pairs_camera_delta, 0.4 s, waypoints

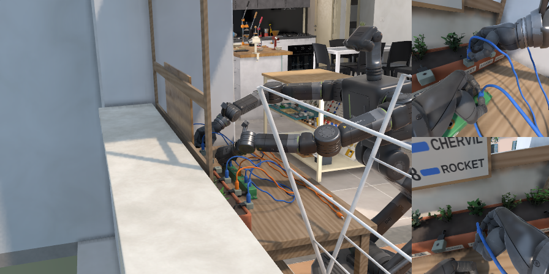R -14 48 1949, -12 88 -45, -98 -4 17, 2, tips 20 34 106, 18 58 108, 6 45 63, -10 43 56, -22 42 51. L 94 103 1964, 15 50 86, 98 2 -18, 2, tips 18 -34 107, 19 -58 109, 6 -45 62, -10 -43 56, -22 -42 51. Base. Camera 685, -4 -96 -27

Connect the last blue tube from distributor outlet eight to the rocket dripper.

R: position x=+2 y=+18 z=+5 rotation rx=+0.4 ry=+0.1 rz=-0.4 grip=-2 thumb thumb_x=+2 thumb_y=+23 thumb_z=-14 index index_x=+6 index_y=-22 index_z=-16 middle middle_x=+0 middle_y=+0 middle_z=+0 ring ring_x=+0 ring_y=+0 ring_z=+0 little little_x=+0 little_y=+0 little_z=+0 | L: position x=+2 y=+19 z=+3 rotation rx=-0.1 ry=+0.3 rz=-0.4 grip=-2 thumb thumb_x=+2 thumb_y=-24 thumb_z=-16 index index_x=+4 index_y=+22 index_z=-16 middle middle_x=+0 middle_y=+0 middle_z=+0 ring ring_x=+0 ring_y=+0 ring_z=+0 little little_x=+0 little_y=+0 little_z=+0 | base forward=+0 left=+0 turn_left=+0.0
